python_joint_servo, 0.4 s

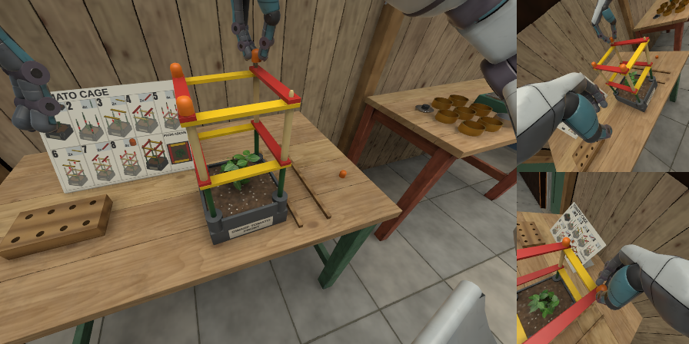R joints 136 68 -66 114 90 -88 30, 666 -303 392, -3 1 -100, 95 31 -3, 12, tips 21 40 153, 34 71 155, 8 74 154. L joints 136 52 -59 131 98 -85 39, 520 77 394, 0 0 -100, -71 70 0, 42, tips 21 -27 153, 33 -89 154, 9 -89 154. Torso joints 282. Base. Head -32 43. Camera 247 -44 496, 62 -39 -68, -53 -85 0
right.servo_j([2.368, 1.179, -1.149, 1.989, 1.576, -1.528, 0.525])
right.gripper.move(0.012)
right.move_thumb(0.021, 0.040, 0.153)
right.move_index(0.034, 0.071, 0.155)
right.move_middle(0.008, 0.074, 0.154)
left.servo_j([2.370, 0.907, -1.023, 2.293, 1.712, -1.490, 0.685])
left.gripper.move(0.042)
left.move_thumb(0.021, -0.027, 0.153)
left.move_index(0.033, -0.089, 0.154)
left.move_middle(0.009, -0.089, 0.154)
torso.move(0.282)
base.move(0.000, 0.000, 0.000)
head.move(-0.563, 0.754)

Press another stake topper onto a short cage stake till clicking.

right.servo_j([2.354, 1.186, -1.150, 1.999, 1.569, -1.515, 0.527])
right.gripper.move(0.000)
right.move_thumb(0.023, 0.052, 0.149)
right.move_index(0.033, 0.065, 0.152)
right.move_middle(0.008, 0.070, 0.152)
head.move(-0.561, 0.753)
